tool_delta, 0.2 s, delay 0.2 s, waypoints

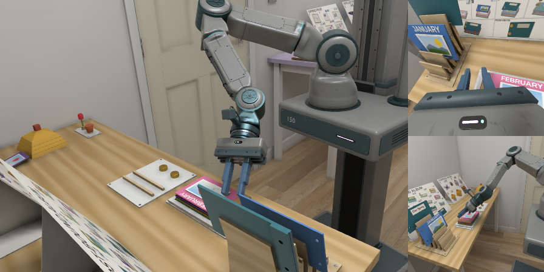R 26 421 630, -28 60 -75, -89 12 43, 26. Base. Camera 515, -4 41 91, 100 9 0

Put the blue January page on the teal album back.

R520489520550500485500 B500500500
